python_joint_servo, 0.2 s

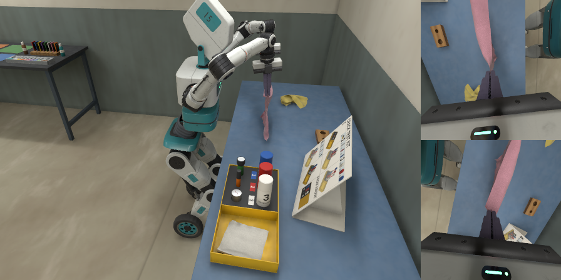R joints 148 31 -114 98 -46 90 139, 400 -133 276, 10 4 -99, 98 15 11, 2. L joints 132 30 -94 95 -56 99 -25, 406 109 276, 10 -4 -99, -99 3 -10, 2. Torso joints 280. Base. Camera 331 -1447 888, -14 81 -57, 99 16 -1
right.servo_j([2.582, 0.545, -1.994, 1.706, -0.799, 1.568, 2.420])
right.gripper.move(0.002)
left.servo_j([2.306, 0.530, -1.641, 1.656, -0.985, 1.735, -0.431])
left.gripper.move(0.002)
torso.move(0.280)
base.move(0.000, 0.000, 0.000)

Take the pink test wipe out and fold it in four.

right.gripper.move(0.003)
left.gripper.move(0.005)
